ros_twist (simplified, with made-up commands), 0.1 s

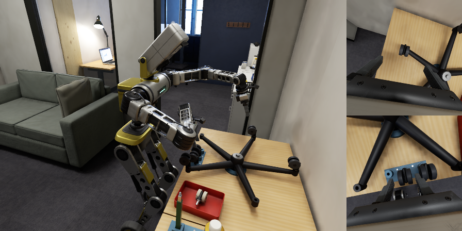R 326 -6 123, 36 0 -93, 1 -100 0, 56. L 581 268 253, 38 2 -93, 6 -100 0, 110. Base. Camera 512 -986 767, -29 85 -44, 94 33 3

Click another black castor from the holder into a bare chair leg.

right_twist: {linear: {x: 0.028, y: -0.004, z: -0.062}, angular: {x: 0.00, y: 0.00, z: 0.00}}
right_gripper: {position: 0.056}
left_twist: {linear: {x: 0.000, y: 0.000, z: 0.000}, angular: {x: 0.00, y: 0.00, z: 0.00}}
left_gripper: {position: 0.110}
cmd_vel: {linear: {x: 0.000, y: 0.000}, angular: {z: 0.00}}
